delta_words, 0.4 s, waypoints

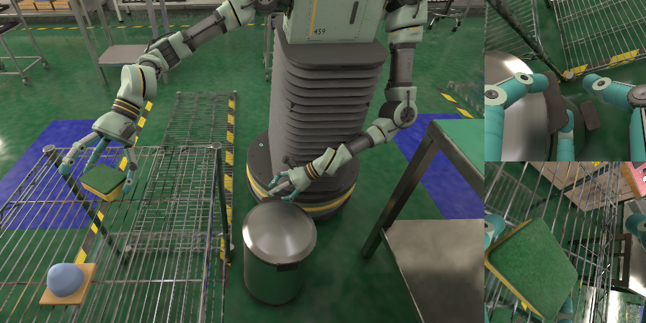R -340 441 426, -38 57 -73, -90 -41 15, 130, tips 0 -73 147, 63 37 147, -63 36 146. L 105 789 667, -78 63 -4, -15 -13 98, 42, tips 0 29 147, 25 -14 147, -26 -14 147. Camera 1161, -1 69 73, 100 2 0

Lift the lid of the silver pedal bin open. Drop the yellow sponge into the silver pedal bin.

R right 0 close 31t500513500i487492500m514492500 L right 4 up 60 near 14 tipaway 12 ccw 6 tipleft 9 close 1i501500500m502500499
